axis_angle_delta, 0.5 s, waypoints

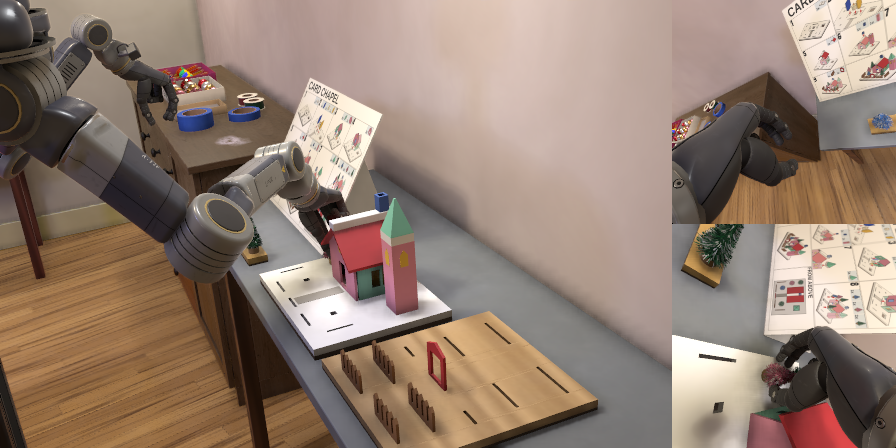R 548 -2 39, 29 -17 -94, 44 90 -3, 34, tips 15 22 124, 24 71 126, 6 71 125, -10 41 63, -22 40 57. L 333 471 223, 0 1 -100, -91 -42 0, 28, tips 15 -25 124, 24 -68 125, 6 -68 125, -10 -40 66, -21 -39 59. Base. Camera 136 -1258 635, 30 87 -39, 93 -36 -9

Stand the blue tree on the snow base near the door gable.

right position: -0.8 2.0 6.1; rotation: 0.01 -0.11 0.99 3.7; gripper: 3.5; thumb: 0.0 -0.1 0.0; index: 0.0 0.2 0.0; middle: 0.0 0.1 0.0; ring: 0.0 0.0 0.3; little: 0.0 0.0 0.2
left position: 0.0 0.0 0.0; gripper: 2.8; thumb: 0.0 -0.1 0.0; index: 0.0 0.1 0.0; middle: 0.0 0.1 0.0; ring: 0.0 0.0 0.0; little: 0.0 0.0 0.0
base: 0.0 0.0 0.0
